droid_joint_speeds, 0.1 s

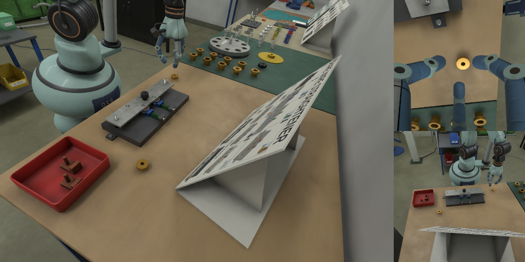R joints -26 -5 131 -7 45 -111, 273 129 89, 0 -1 -100, -78 63 -1, 42, tips 0 -30 146, 25 15 147, -25 14 147. Torso joints 224. Base. Camera 650 -495 423, -26 68 -68, 88 45 12

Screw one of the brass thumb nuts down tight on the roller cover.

[-0.11, 0.31, 0.07, 0.02, -0.35, -1.24, 0.70, 0.000, 0.000, 0.000, 0.000, 0.000, 0.000, 0.000, 0.000, 0.000, 0.000, 0.000, 0.000, 0.00]
